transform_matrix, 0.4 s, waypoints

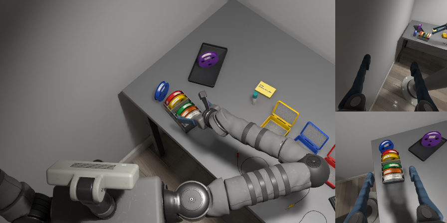R 476 -269 146, 60 40 -69, 55 -83 0, 110. L 165 507 361, 76 -39 -52, -51 -86 -10, 124. Camera -296 -277 1594, 47 7 -88, -6 -99 -11
right matrix: 0.577 0.554 0.601 0.476 0.384 -0.833 0.399 -0.269 0.721 0.001 -0.693 0.146; gripper: 0.110
left matrix: 0.407 -0.506 0.761 0.165 -0.341 -0.857 -0.387 0.507 0.848 -0.101 -0.521 0.361; gripper: 0.124

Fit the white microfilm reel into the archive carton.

right matrix: 0.577 0.556 0.598 0.466 0.385 -0.831 0.402 -0.274 0.720 -0.002 -0.693 0.210
